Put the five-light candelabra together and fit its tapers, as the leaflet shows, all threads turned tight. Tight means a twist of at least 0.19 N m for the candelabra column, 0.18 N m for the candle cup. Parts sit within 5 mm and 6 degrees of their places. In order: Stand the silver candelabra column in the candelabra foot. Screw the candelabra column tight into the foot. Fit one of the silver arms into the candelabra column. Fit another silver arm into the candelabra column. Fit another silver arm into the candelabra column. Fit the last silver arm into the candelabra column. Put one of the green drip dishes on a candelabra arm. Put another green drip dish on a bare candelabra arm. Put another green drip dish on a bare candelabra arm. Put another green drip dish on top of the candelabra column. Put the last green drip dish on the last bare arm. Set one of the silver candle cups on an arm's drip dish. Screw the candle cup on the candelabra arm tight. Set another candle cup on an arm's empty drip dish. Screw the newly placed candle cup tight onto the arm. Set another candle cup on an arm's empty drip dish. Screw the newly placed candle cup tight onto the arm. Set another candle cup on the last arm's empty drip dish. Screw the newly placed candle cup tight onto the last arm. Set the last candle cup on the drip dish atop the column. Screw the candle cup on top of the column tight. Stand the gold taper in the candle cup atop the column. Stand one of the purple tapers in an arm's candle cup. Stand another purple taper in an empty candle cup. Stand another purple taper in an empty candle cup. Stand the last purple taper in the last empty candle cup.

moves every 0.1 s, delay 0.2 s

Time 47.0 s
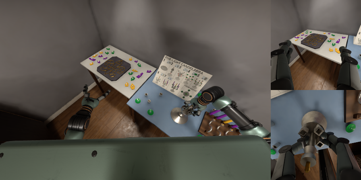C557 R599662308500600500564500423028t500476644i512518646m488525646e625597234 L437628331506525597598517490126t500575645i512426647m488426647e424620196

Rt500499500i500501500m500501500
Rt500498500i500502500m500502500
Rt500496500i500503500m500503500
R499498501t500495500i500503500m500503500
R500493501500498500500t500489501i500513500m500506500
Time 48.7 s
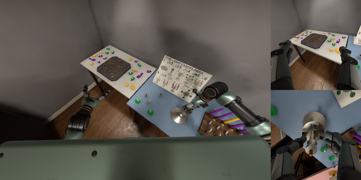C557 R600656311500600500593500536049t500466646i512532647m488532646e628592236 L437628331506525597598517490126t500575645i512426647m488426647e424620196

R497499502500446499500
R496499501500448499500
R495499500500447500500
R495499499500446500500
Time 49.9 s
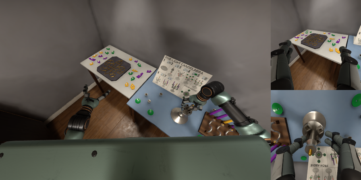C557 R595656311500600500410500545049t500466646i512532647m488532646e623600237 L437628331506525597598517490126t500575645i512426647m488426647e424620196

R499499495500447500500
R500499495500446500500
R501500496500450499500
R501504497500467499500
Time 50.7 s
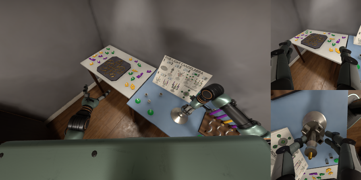C557 R596658309500600500425500434049t500466646i512532647m488532646e625598235 L437628331506525597598517490126t500575645i512426647m488426647e424620196

R500505499
R500502500
hold
R499499499
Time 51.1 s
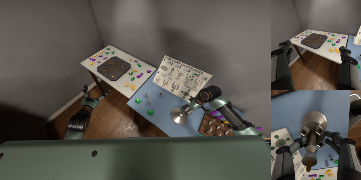C557 R596661309501600500425500434049t500466646i512532647m488532646e622602234 L437628331506525597598517490126t500575645i512426647m488426647e424620196

hold
Rt500504500i500495500m500496500
R499499499500502500500t500505500m500495500
R499499498500504500500t500505500i500495500
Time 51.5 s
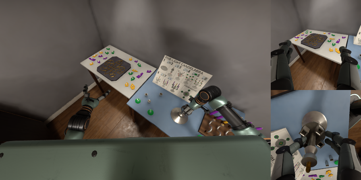C557 R596662309501600500425501434048t500466646i512532647m488532646e621602234 L437628331506525597598517490126t500575645i512426647m488426647e424620196

R499499498500509500500t500499500i500494500m500495500
R499499499500515500500i500494500m500501500
R498499500500530500500i500494500m500501500
R498499502500544500500i500494500
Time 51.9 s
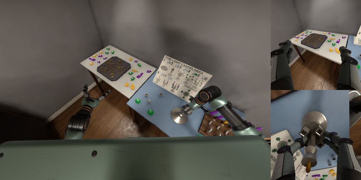C557 R596662308501600500419500442042t500467646i512526647m488527646e621602233 L437628331506525597598517490126t500575645i512426647m488426647e424620195

R499499503500551500500i500494500
R500500502500552500500t500506499i500496499m500496500
R500500502500552500500t500516496i500491496m500488497
R501499502500553500500t500525492i500484493m500482495
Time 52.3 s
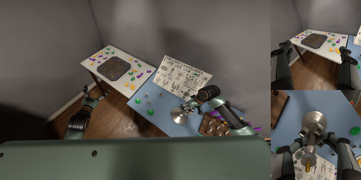C557 R595662310500600500400500500041t500466646i512520647m488529647e620604234 L437629331506525597598517490126t500575645i512426647m488426647e424620195

R501499501501553500500t500525491i500482492m500482494
R502499500501552500500t500521493i500480493m500480494
R503498499500553500500t500520493i500480493
R503498499500553500500
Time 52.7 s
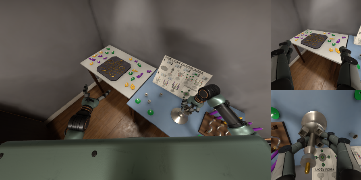C557 R596662311500600500428500569029t500476643i512519646m488524646e619606235 L437629331506525597598517490126t500575645i512426647m488426647e424620195

R503499498500554500500t500519493i500479492
R502499497500553500500
R502499497500553500500
R502499496500554500500
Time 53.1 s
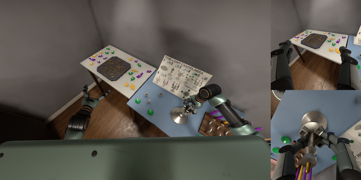C557 R598662312500600500505500600028t500476644i512519646m488524646e620604236 L437628331506525597598517490126t500575645i512426647m488426647e424619195

R501498495501553500500
R501499495501552500500
R500499495500553501500
R500499494500554501500
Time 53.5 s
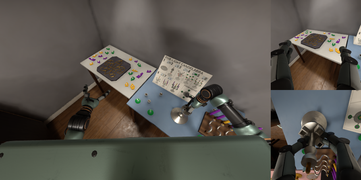C557 R599662311501600501573499569028t500476644i512519646m488524646e622601235 L436628331506525597598517490126t500575645i512426647m488426647e423620195

R499499494500552500500
R498499495500552500500
R497499495501553500500
R497499495501553500500
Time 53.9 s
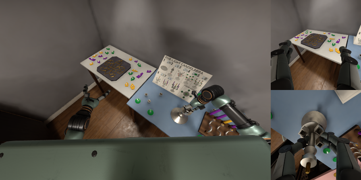C557 R600662310500600500600500498028t500476644i512519646m488524646e624598234 L437628331506525597598517490126t500575645i512426647m488426647e424620195

R496499496500552500500
R496499497500549500500
R496499498500531500500
hold
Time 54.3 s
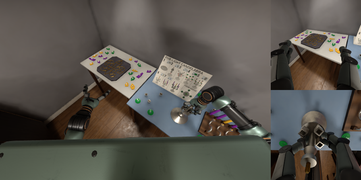C557 R599662308501600500572500431028t500476644i512519646m488524646e625597234 L437628331506525597598517490126t500575645i512426647m488426647e424620196

hold
hold
Rt500510497i500490497m500490497
R498499501t500500499i500499500m500499500
Rt500498500i500501500m500501500
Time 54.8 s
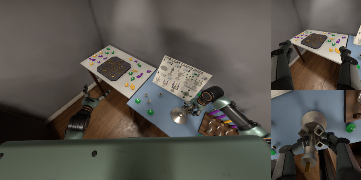C557 R599662308501600500564500423028t500476644i512519646m488524646e625598234 L436628331506525597598517490126t500575645i512426647m488426647e423620196

Rt500497500i500502500m500502500
Rt500496501i500503500m500503500
R498498500t500491501i500511500m500507500
R498493500501499500500t500488501i500513499m500507500
R498487501501497500500t500487502i500510500
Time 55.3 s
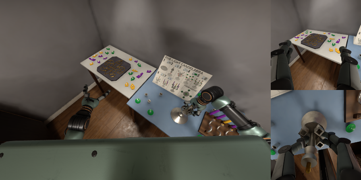C557 R599662308501600500564499423032t500475644i512522647m488527646e624598234 L437628331506525597598517490126t500575645i512426647m488426647e424620196

R499484501501496500500t500488501i500504500m500501500
R499485500500492500500t500495501
R501490500500475500500t500503500i500499500
R502496502500458500500t500506500
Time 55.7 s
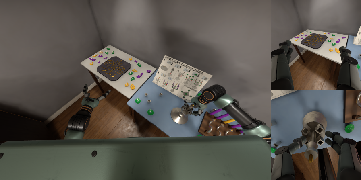C557 R599658308501600501566500425054t500462645i512533647m488533646e628593235 L437628331506525597598517490126t500575645i512426647m488426647e424620196

R502499502499449500500
R500499503500447500500
R500499503500446500500
R499499504500447500500
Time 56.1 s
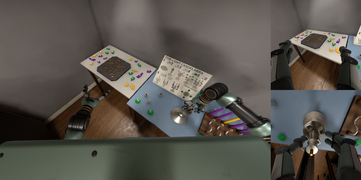C557 R599656309500600500594500467050t500465646i512533647m488533646e629591236 L437628331506525597598517490126t500575645i512426647m488426647e424620196

R498499504500447500500
R497499502500447499500
R497499502500446499500
R497499502500446500500
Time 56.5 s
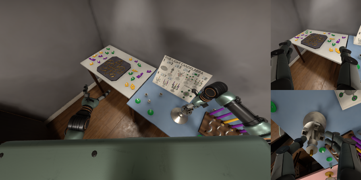C557 R599656311500600500591500542049t500466646i512533647m488533646e627594237 L437628331506525597598517490126t500575645i512426647m488426647e424620196

R496499501500447500500
R495499500500447500500
R495499500500447500500
R496499499500448500500
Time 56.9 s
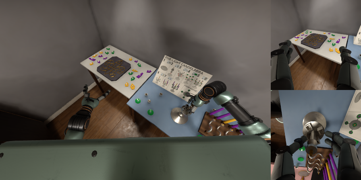C557 R598656312500600500535500594049t500466646i512533647m488533646e625598237 L437628331506525597598517490126t500575645i512426647m488426647e424620196

R496499498500447500500
R496500497500447500500
R496500497500448499500
R497499496500448499500
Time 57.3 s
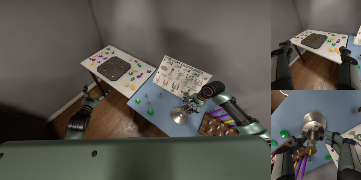C557 R596656312500600500451500587049t500466646i512533647m488533646e623600237 L437628331506525597598517490126t500575645i512426647m488426647e424620196

R497498496500446500500
R498499496500447500500
R499499496500447500500
R500499495500448500500
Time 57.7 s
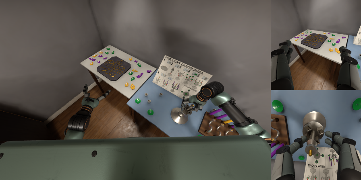C557 R595656311500600500407500538049t500466646i512533647m488533646e623600237 L437628331506525597598517490126t500575645i512426647m488426647e424620196

R500499495500448500500
R501500496500451500500
R501503497500467499500
R500508498500484499500
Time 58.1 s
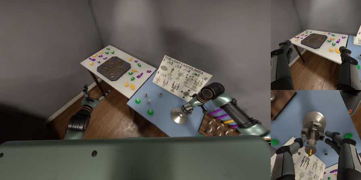C557 R595656309500600500407500463049t500466646i512533647m488533646e625598236 L437628331506525597598517490126t500575645i512426647m488426647e424620196

R499511499500495500500
R499511499
R499508499
R500505499
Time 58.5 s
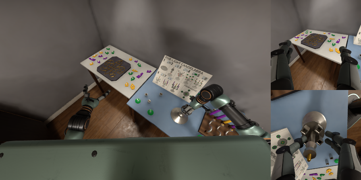C557 R596660309500600500424500435049t500466646i512533647m488533646e622601234 L437628331506525597598517490126t500575645i512426647m488426647e424620196

R500502500
hold
Rt500501500
R499499499
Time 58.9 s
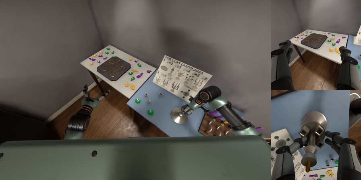C557 R596662309500600500424500436049t500466646i512533647m488533646e621603234 L437628331506525597598517490126t500575645i512426647m488426647e424620196

Rt500504500i500496500m500496500
R499499498500502500500t500501500i500495500m500495500
R500499498500505500500t500499500i500495500m500495500
R499499499500509500500t500499500i500495500m500495500
R499499499500515500500i500495500m500495500
R499499501500529500500i500495500m500495500
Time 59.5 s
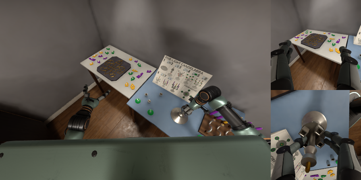C557 R596662308500600500422500438045t500466646i512528647m488529646e621602233 L437628331506525597598517490126t500575645i512426647m488426647e424620195

R499500502500543500500i500495500m500501500
R499500503500549500500i500495500
R500499503500552500500i500499500m500499500
R500499502500552500500t500510498i500494498m500491498
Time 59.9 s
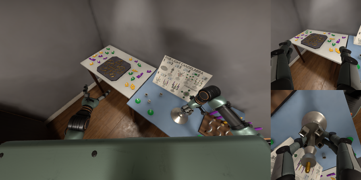C557 R595662309500600500404500473041t500466646i512523647m488525647e620604234 L437628331506525597598517490126t500575645i512426647m488426647e424620196

R501499502500552500500t500520495i500487496m500483496
R501499502501552500500t500526492i500481493m500479493
R502499501500552500500m500482494
R503499499500552500500t500520493i500479493m500479493
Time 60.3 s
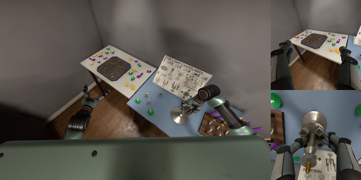C557 R595662311500600500411500545035t500470645i512522647m488524646e619605235 L437629331506525597598517490126t500575645i512426647m488426647e424620195

R503499499500552500500
R503499498500552500500
R503499497500551500500
R503499496500552500500
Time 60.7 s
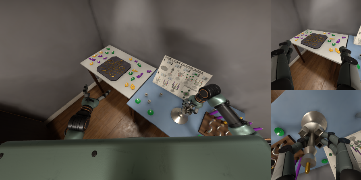C557 R597662312500600500467500594028t500476644i512520647m488522646e619605235 L437628331506525597598517490126t500575645i512426647m488426647e424619195

R502499495500552500500
R502499495500552500500
R501499494500551500500
R500499494500551500500
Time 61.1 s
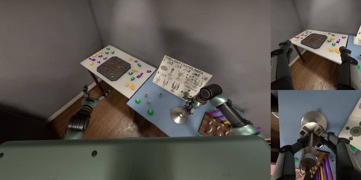C557 R599662312500600500540500592028t500476644i512520647m488522646e621603235 L437628331506525597598517490126t500575645i512426647m488426647e424619195

R499499494500550501500
R499499495500540501500
R498499496500530500500
R497499496500524500500
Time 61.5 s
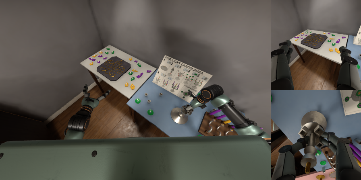C557 R600662311500600500591500541028t500476644i512520647m488522646e623600235 L436628331506525597598517490126t500575645i512426647m488426647e423619195

R497499496500523500500
R497499496500524501500
R497499496501524501500
R497499497501523500500
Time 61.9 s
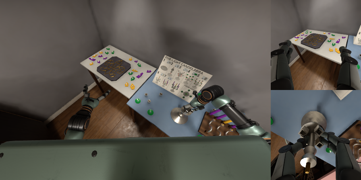C557 R600662310501600500600499502028t500476644i512520647m488522646e624599234 L436628331506525597598517490126t500575645i512426647m488426647e423620196

R496499497500523500500
R496499497500523500500
R496499498500523501500
R496499498500523501500
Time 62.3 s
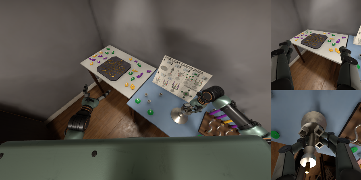C557 R600662309501600500593499464028t500475644i512520647m488522646e625597234 L437628331506525597598517490126t500575645i512426647m488426647e423620196

R496499498500523500500
R496499498501523500500
R496499498501522500500
R497499499500514500500
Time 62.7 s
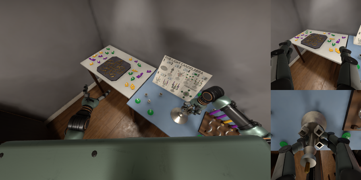C557 R599662308501600500579500438028t500475644i512520647m488521646e625597234 L436628331506525597598517490126t500575645i512426647m488426647e423620196

R497499500
hold
hold
R497499501t500510497i500490497m500490497
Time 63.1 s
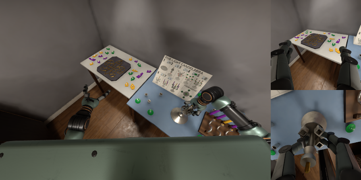C557 R599662308501600500564499423028t500475644i512520647m488521646e625598233 L437628331506525597598517490126t500575645i512426647m488426647e424620196

R496499501t500501500i500499500m500499500
Rt500498500i500501500m500501500
Rt500497500i500502500m500502500
Rt500495500i500503500m500503500
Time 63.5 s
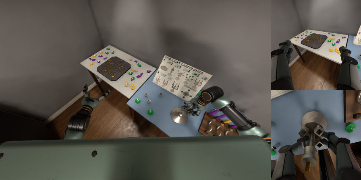C557 R599662308501600500564499423030t500475644i512521647m488523647e624598234 L436628331506525597598517490126t500575645i512426647m488426647e423620196

R497498501t500490501i500511500m500509500
R497493501501498501500t500487501i500512499m500510499
R497487501501497501500t500486501i500509499m500507499
R498484500500496500500t500488501i500503499m500502500
R499486499500492500500t500499501
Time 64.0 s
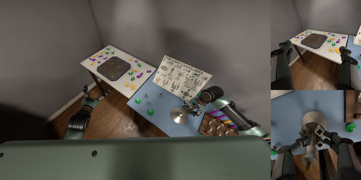C557 R599661308501600500564500423044t500469644i512530647m488531647e625597234 L436628331506525597598517490126t500575645i512426647m488426647e423620196

R501491500500476500500t500505500i500499500
R502496502500459500500t500507500m500499500
R501499503500452500500
R500499503500449500500
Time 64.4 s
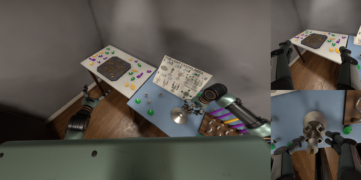C557 R599656309500600500581500441053t500463645i512533646m488533647e629591236 L437628331506525597598517490126t500575645i512426647m488426647e424620196

R500499503500448500500
R499499503500449500500
R498499503500449499500
R498500503500452499500
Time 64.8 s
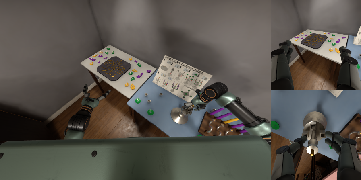C557 R599656310500600500599500511049t500466645i512533646m488533647e628593236 L437628331506525597598517490126t500575645i512426647m488426647e424620196

R499503501500467500500
R499508499500485500500
R499511499
R499511499500499500500
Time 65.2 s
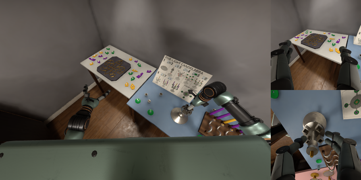C557 R599657311500600500578500563049t500466645i512533646m488533647e625598236 L437628331506525597598517490126t500575645i512426647m488426647e424620196

R499508500
R499505500
hold
R500500499
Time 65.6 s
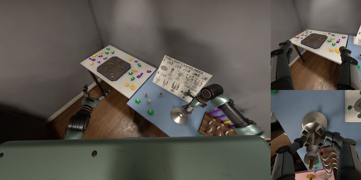C557 R599661311500600500576500564049t500466645i512533646m488533647e622602236 L437628331506525597598517490126t500575645i512426647m488426647e424620196

hold
hold
R501499499t500504500i500496500m500496500
R501499499500501500500t500505500i500495500m500495500
R501499499t500505500i500495500m500495500
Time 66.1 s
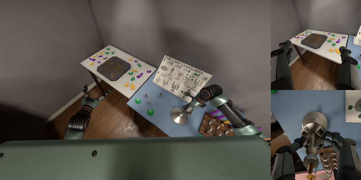C557 R599662311500600500577500564049t500466645i512533646m488533647e622602235 L437628331506525597598517490126t500575645i512426647m488426647e424620196

R500499499501501500500t500499500i500495500m500495500
Ri500495500m500495500
R500499500500502500500i500495500m500499500
R500499499500505500500i500495500
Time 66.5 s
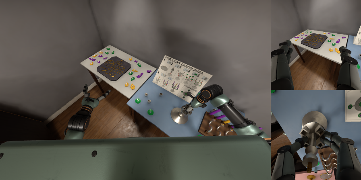C557 R599662311500600501577499563042t500468646i512527646m488527647e623601235 L437628331506525597598517490126t500575645i512426647m488426647e424620196

R499499498500509500500i500495500m500501500
R499499498500515500500i500495500
R500499498500520500500t500509498i500494498m500492498
R500499498500522500500t500519495i500488496m500484496
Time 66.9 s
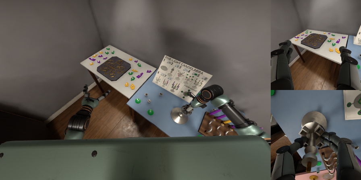C557 R599662311500600501582500558041t500467646i512523647m488527647e623600235 L437628331506525597598517490126t500575645i512426647m488426647e424620196

R500499498500522500500t500526491i500482493m500479493
R499499499500497500500
Rt500520493i500482494m500479494
hold
